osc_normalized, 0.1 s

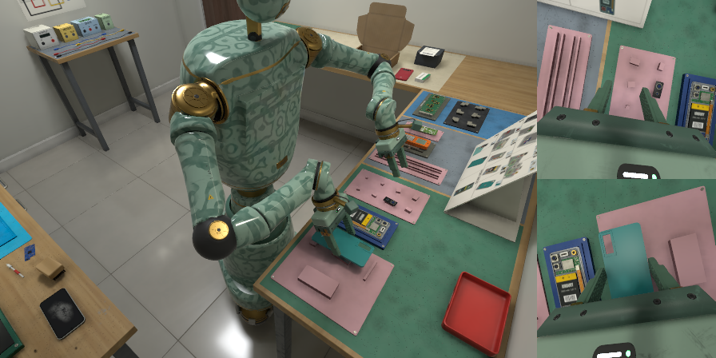R 454 -136 57, 47 0 -88, 0 -100 0, 73. L 474 209 80, 50 -2 -87, -4 -100 0, 50. Base. Camera 629 -642 752, -48 57 -67, 79 61 -4

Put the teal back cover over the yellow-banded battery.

[-0.002, 0.154, -0.011, 0.000, 0.000, 0.000, -0.28, 0.000, 0.000, 0.000, 0.000, 0.000, 0.000, 0.10, 0.000, 0.000, 0.000]
